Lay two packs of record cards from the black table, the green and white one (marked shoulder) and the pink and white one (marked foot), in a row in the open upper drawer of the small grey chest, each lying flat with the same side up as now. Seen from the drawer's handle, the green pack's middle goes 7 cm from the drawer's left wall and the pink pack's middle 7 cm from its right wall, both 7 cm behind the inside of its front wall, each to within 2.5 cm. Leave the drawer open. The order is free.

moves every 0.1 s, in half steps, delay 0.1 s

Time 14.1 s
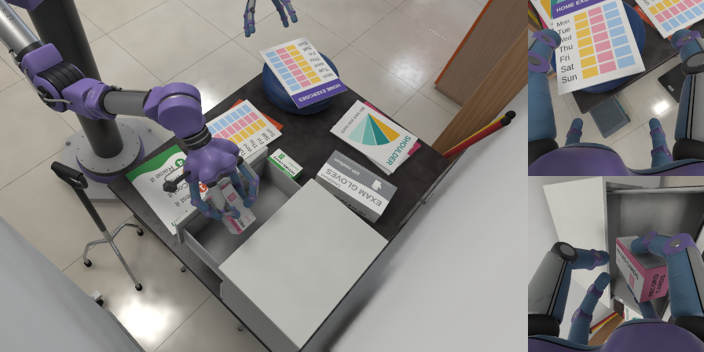C560 R508720351547576455509546588056t500473675i548495678m495548678r474500674 L534763560531567432438460433196t500610679i610500679m500390679r390500679

R497550468505500503500
R499552476502500502500
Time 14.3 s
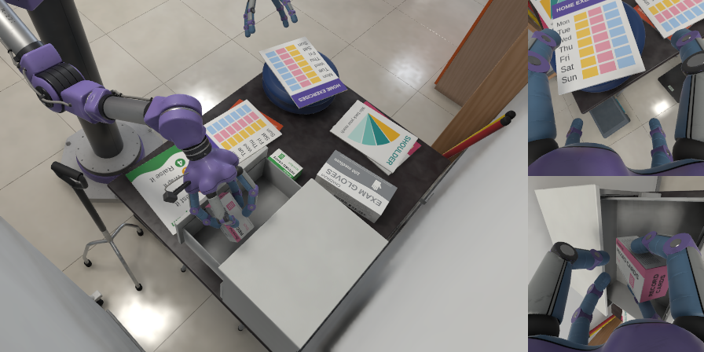C560 R507726347546578457508545589056t500473675i548495678m495548678r474500674 L534763560531567432438460433196t500610679i610500679m500390679r390500679

R501552485500500502500
R505548493502500502500
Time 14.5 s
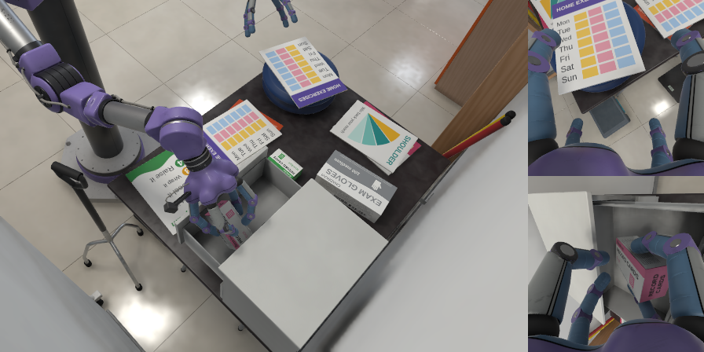C560 R507731344545579458508544590056t500473675i548495678m495548678r474500674 L534763560531567432438460433196t500610679i610500679m500390679r390500679

R505544497503500503500
R503534497506500507500
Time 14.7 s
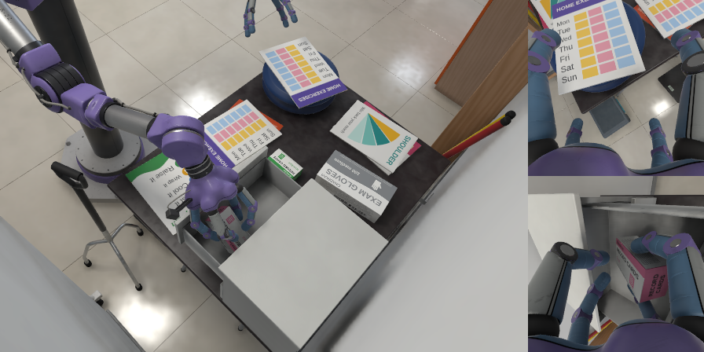C560 R508737343545579458507543590056t500473675i548495678m495548678r474500674 L534763560531567432438460433196t500610679i610500679m500390679r390500679

R502524500508500508500
R502518498508500508500
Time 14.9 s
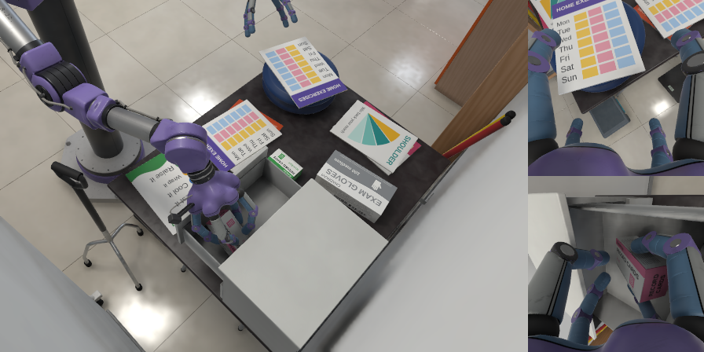C560 R508741343543581460506542591056t500473675i548495678m495548678r474500674 L534763560531567432438460433196t500610679i610500679m500390679r390500679

R500520498508500508500
R502518500508500508500
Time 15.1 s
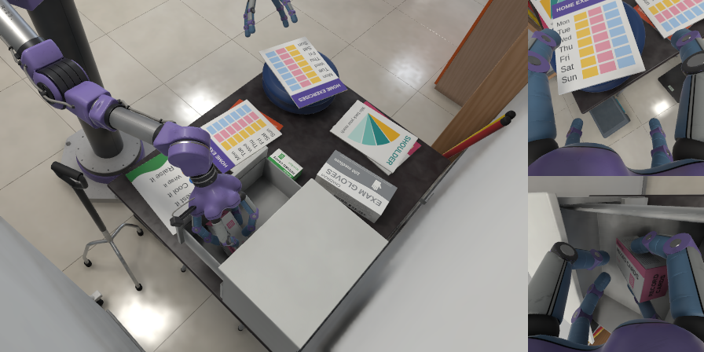C560 R508743343540584462505539592056t500473675i548495678m495548678r474500674 L534763560531567432438460433196t500610679i610500679m500390679r390500679

R500520500508500508500
R500520500508500508500
